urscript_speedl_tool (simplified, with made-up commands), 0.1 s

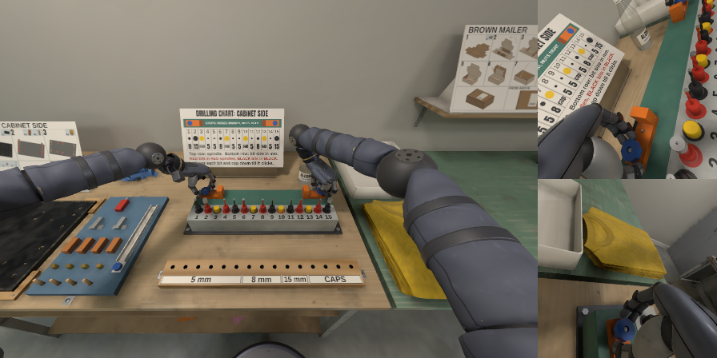R 195 474 477, 0 100 0, 81 0 -59, 32, tips 14 23 125, 23 70 126, 6 70 125, -10 43 56, -22 42 51. L -236 474 475, 0 100 0, -69 0 -72, 32, tips 16 -21 125, 24 -67 126, 6 -68 126, -10 -43 56, -22 -42 51. Base. Camera 581, 0 66 75, 100 0 0

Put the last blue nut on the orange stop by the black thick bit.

right: speedl(in_tool([-0.002, -0.002, -0.003, 0.00, 0.00, -1.19]), a=5)
right: rq_move(152)
right: set_thumb([0.000, 0.000, 0.000])
right: set_index([0.000, 0.000, 0.000])
right: set_middle([0.000, 0.000, 0.000])
right: set_ring([0.000, -0.001, 0.012])
right: set_little([0.000, -0.006, 0.016])
left: speedl(in_tool([-0.001, 0.000, 0.006, -0.01, 0.01, -1.19]), a=5)
left: rq_move(150)
left: set_thumb([-0.011, -0.010, -0.001])
left: set_index([0.000, 0.000, 0.000])
left: set_middle([0.000, 0.000, 0.000])
left: set_ring([0.000, 0.006, 0.012])
left: set_little([0.000, 0.000, 0.010])
set_base([0.000, 0.000, 0.00])
